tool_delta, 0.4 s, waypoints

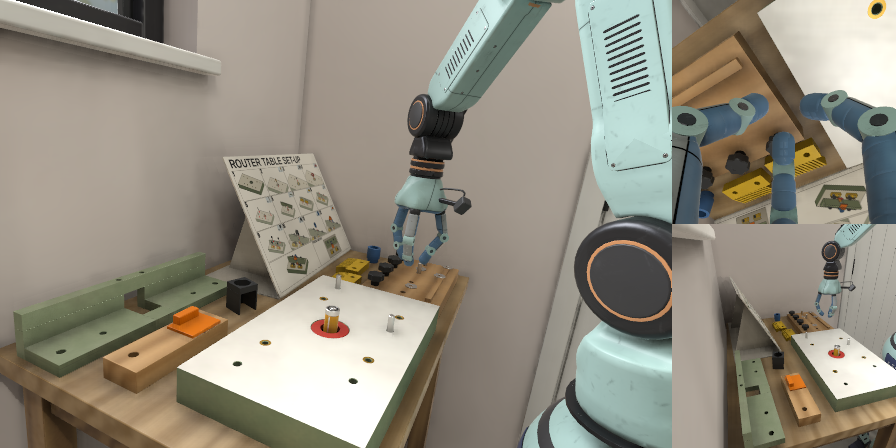R 166 215 715, -1 100 -1, -100 -1 -9, 27, tips 0 -21 147, 19 11 146, -19 11 147. Base. Camera 312, 2 23 97, 99 -10 0

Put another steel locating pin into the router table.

R368439519501499500501i500500500m500500500 B500500500
